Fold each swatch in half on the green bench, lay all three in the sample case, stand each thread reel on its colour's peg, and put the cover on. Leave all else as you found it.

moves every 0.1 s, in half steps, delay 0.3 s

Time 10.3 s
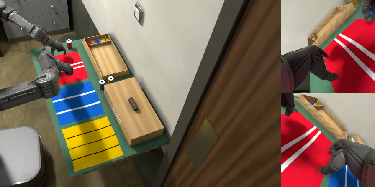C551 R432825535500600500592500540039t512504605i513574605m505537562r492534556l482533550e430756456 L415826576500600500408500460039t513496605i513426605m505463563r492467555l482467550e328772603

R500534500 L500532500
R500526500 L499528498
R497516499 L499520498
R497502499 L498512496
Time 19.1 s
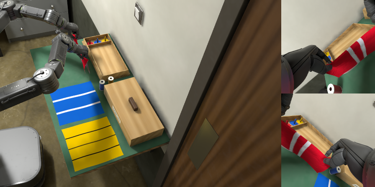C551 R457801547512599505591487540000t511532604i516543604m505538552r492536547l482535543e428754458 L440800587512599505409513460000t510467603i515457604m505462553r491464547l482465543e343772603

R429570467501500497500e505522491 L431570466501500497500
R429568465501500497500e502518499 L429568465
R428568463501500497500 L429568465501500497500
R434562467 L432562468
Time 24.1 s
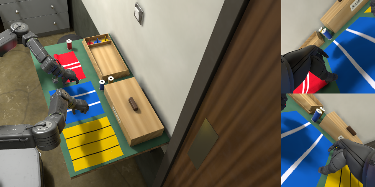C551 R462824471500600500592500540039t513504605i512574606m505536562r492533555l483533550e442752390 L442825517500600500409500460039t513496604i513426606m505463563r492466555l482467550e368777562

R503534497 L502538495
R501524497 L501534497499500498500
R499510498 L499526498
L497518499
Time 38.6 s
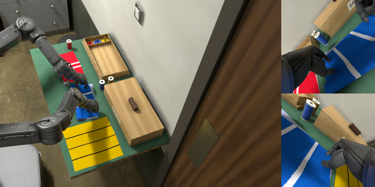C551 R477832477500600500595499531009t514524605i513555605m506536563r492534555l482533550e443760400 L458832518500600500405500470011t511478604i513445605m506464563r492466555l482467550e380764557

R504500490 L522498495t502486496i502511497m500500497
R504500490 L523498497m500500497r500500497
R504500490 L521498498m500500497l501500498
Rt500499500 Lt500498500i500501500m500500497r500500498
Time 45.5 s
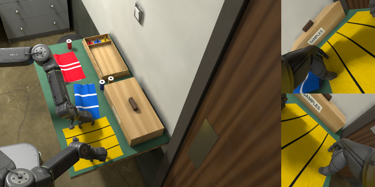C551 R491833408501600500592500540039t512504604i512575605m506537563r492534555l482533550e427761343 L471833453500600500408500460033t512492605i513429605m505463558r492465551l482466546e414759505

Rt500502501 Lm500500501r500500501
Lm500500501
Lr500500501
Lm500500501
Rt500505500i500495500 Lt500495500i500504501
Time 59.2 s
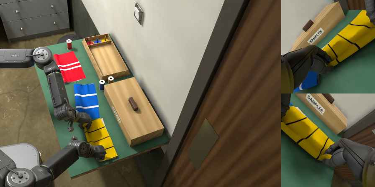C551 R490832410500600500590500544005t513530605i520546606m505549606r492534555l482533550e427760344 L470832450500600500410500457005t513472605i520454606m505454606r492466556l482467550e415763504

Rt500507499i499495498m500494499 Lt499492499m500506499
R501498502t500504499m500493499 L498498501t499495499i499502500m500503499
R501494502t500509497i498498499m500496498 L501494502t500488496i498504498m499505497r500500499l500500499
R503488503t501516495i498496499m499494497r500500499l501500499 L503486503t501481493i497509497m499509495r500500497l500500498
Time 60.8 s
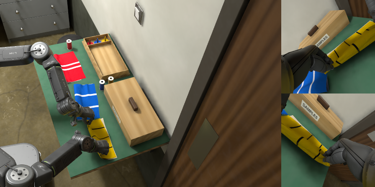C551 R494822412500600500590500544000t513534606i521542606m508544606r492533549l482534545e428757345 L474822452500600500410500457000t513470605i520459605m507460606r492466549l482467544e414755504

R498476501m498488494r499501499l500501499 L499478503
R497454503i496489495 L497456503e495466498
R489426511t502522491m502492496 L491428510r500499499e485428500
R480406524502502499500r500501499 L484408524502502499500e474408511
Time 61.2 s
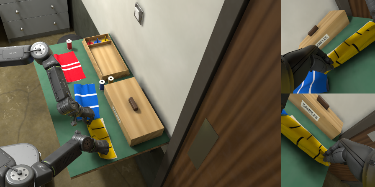C551 R494822412500600500590500544000t513535606i521543606m502541605r492534548l482534544e428757345 L474822452500600500410499457000t513470605i520459605m506461606r492465548l482465543e414755504

R464404543501506497500 L474404546503506497500e464412539
R449416565502508495500m501491495 L464414569502508495500e457430568
R437436583501512493500 L455436589502510495500e450448591
R431452592501512493500 L449452600502512495500e439452597
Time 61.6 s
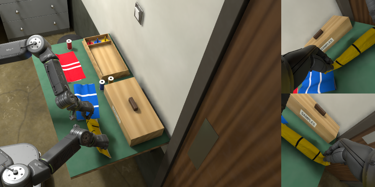C551 R493810414500600500590500543000t513536605i521543606m503542605r491535547l482535543e426753344 L473810455500600500410500457000t513470605i520459605m506461606r492464547l482465542e412745505

R428464596503514492500 L445464606504514494500e431458599
R425470595504514494500 L443468607503514492500e426468601
R427470594504514494500 L444470604504514494500e422482598
R431472588504512494500 L448472598504512494500e422492592
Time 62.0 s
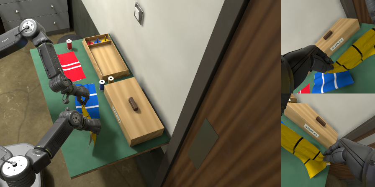C551 R481798430505600501593495536000t514535606i521543606m506542606r492536547l482535543e429745351 L465798472505600501407505464000t513470605i520459605m506461606r492464547l482465542e400732523

R443478574502510495500 L458478581502510495500e430498575
R456482556502506495500e508464560 L467484560503508497500
R475490532501504497500 L480490535
R486494513
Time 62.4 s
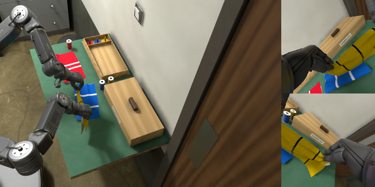C551 R470794446509600503596491528000t515535606i521544606m507542606r492536547l482535543e433739363 L457793489509600502405510471000t513470605i520459605m506461606r492464547l482465542e387729540

hold
hold
hold
hold
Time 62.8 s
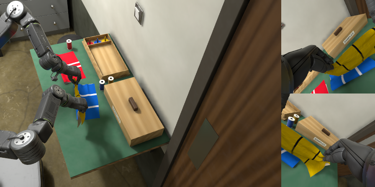C551 R467792450510599503596490526000t515535606i521544606m507542606r492536547l482535543e433735368 L455792494510599503404511474000t513470605i520459605m506461606r492464547l482465542e383729543

hold
hold
R499498498
L499500498
hold
hold
L497498499
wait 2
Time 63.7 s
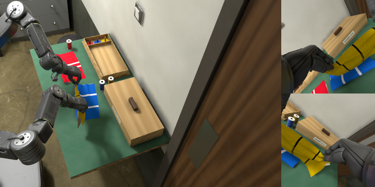C551 R467792450510599503596490526000t515535606i521544606m507542606r492536547l482535543e433735368 L455792493510599503404510474000t513470605i520459605m506461606r492464547l482465542e383729543

B501503501
B504512505
R498500501 B509526510
B513538516
L497502514497500499500 B516548520
B518555523
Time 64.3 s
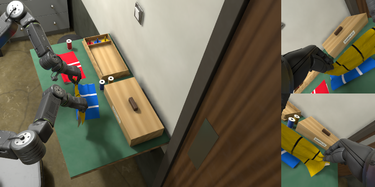C551 R467792453510599504596489527000t515535606i521544606m507542606r492536547l482535543e435735375 L455792496510599504404511473000t513470605i520459605m506461606r492464547l482465542e382729550

B519558523
B518557523
B517554522
B515547520
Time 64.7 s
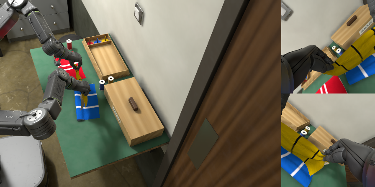C551 R467792486510599503594490533000t515535606i521544606m507542606r492536547l482535543e439735405 L452792528510599504406511467000t513470605i520459605m506461606r492464547l482465542e375729577

B512537516
B508524510
B504511505
hold
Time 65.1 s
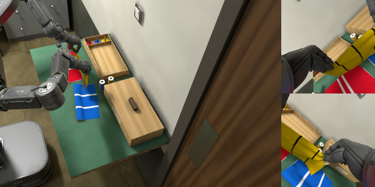C551 R464792518510599504591490539000t514535606i521544606m507542606r492536547l482535543e442735433 L446793559510599504409511461000t513470605i520459605m506461606r492464547l482465542e367729600

L501498491
hold
hold
hold
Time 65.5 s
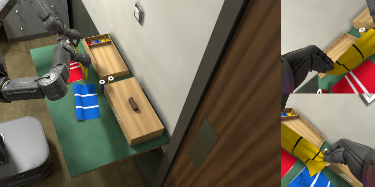C551 R463792523509599504591490540000t514535606i521544606m507542606r492536547l482535543e442735437 L445792564510599505409511460000t513470605i520459605m506461606r492464547l482465542e366729603

hold
hold
hold
hold
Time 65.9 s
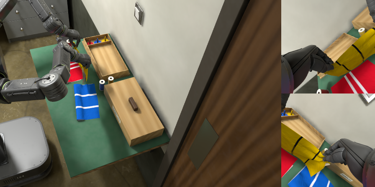C551 R463792523509599504591490540000t514535606i521544606m507542606r492536547l482535543e442735437 L445793565510599504409511460000t513470605i520459605m506461606r492464547l482465542e366729603

hold
hold
hold
hold
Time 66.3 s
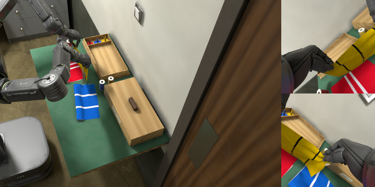C551 R463792523509599504591490540000t514535606i521544606m507542606r492536547l482535543e442735437 L445792564510599504409511460000t513470605i520459605m506461606r492464547l482465542e366729603

hold
hold
hold
R513488516501500497500 L513488516501500497500
R531478532502500495500 L531478532502500495500
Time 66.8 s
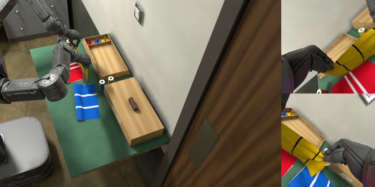C551 R463792523509599504591490540000t514535606i521544606m507542606r492536547l482535543e442735437 L445792564510599504409511460000t513470605i520459605m506461606r492464547l482465542e366729603

R554466555504498490500 L554464555504498490500
R572460572505498487500 L571458570505498487500e506506499
R586460581507498486500 L584460580507498486500e514508496
R592466585509498485500 L592466585507498486500e523512492
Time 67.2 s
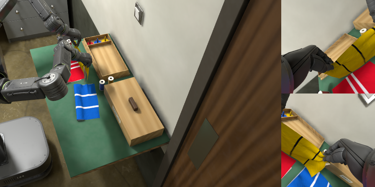C551 R465791525511599505591488540000t514535606i521544606m507542606r492536547l482535543e442735439 L447791567511599505409512460000t513470605i520459605m506461606r492464547l482465542e366729604

R599476584508498483500 L597476585507500486500e535522490
R601486583508500483500 L600486586506500484500e545530488
R604494582506500484500 L602494583508500483500e553536482
R604500582507500486500 L602502583507498486500e560546477
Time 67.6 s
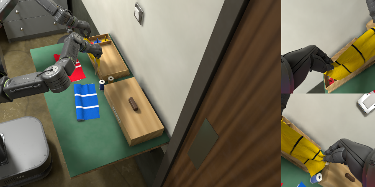C551 R480785538517598508589481541000t514535606i521543606m507542606r492536547l482535543e443735450 L461784579517598508411519459000t513470605i520459605m506461606r492464547l482465542e368731603

R600512577507500486500 L598514578507500486500e566552472
R591528570507500486500 L588530569505500487500e564560471
R565556551506500489500 L563556551506500489500e553558475
R537578530 L536578528
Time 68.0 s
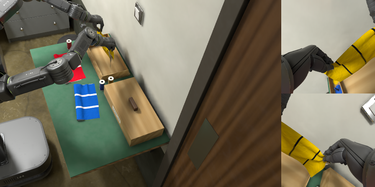C551 R498783553525596511587473540000t514535606i521543606m507542606r492536547l482535543e444740466 L480783594525596511413527460000t513470605i520460605m506461605r492464547l482465542e376736601

R506590508 L505590507503500497500
R483594492500500500500 L481592491500500500500
R464590481497500503500 L462588481498500505500
R452586475497500508500 L450586475497500508500
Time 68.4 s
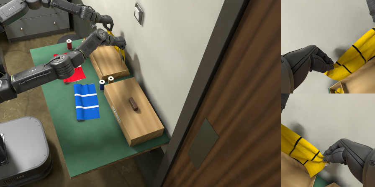C551 R511791563530595514586467540000t514535606i521543606m507542606r492536547l482535543e442751480 L493791604530594514414533461000t513470605i520460605m506461605r492464547l482465542e384745597

R444580471495500509500 L444580471495500509500e484520520
R439578469496500510500 L441576469495500509500
R437574468496500510500 L437572470496500510500
R438570467496500510500 L437570470496500510500
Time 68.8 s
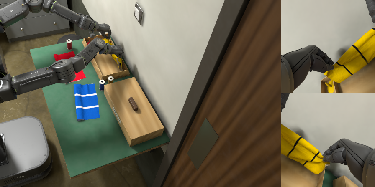C551 R507807561528595513586469540000t514535606i521543606m507542606r492536547l482535543e444756478 L488807602528595513414531460000t513470605i520460605m506461605r492464547l482465542e383751600

R444562471496500510500 L445562473496500510500
R453552476495500509500 L455552476495500509500
R470532487 L472532486
hold
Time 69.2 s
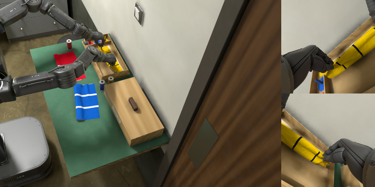C551 R495822556522597510588475540000t514535606i521543606m507542606r492536547l482535543e446760471 L476822597522597511412525460000t513470605i520460605m506461605r492464547l482465542e379756605

L494504496
R498500496
hold
hold
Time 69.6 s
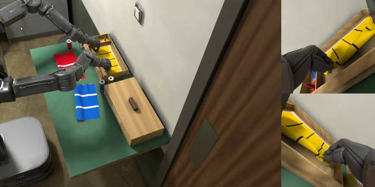C551 R490827554519598509589479541000t514535606i521543606m507542606r492536547l482535543e447761470 L472827595519598509411521459000t513470605i520460605m506461606r492464547l482465542e378757606

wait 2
R497498499i496488495m498491495 L497496499m498508495
R497492499t499512495i498495498m498498497r500500501l500500501 L497492499t501486495i499502499m499501498r500500501l500500501
R497476497499500503500t498494499i499508500m499510499r500499503l501498504 L497478499499500503500t500503499i501488501m500486501r500501503l501501503e502480495
R495456493498500505500t497481499i498517500m499519499r500497506 L496460495498500505500t500514499i502479500m501479501r500502507l501502506
R488436477499502507500t498479499i498520499m499519500r500498507l501498506 L492446482499502507500t499518499i501479500m500481500r500501505l500501504
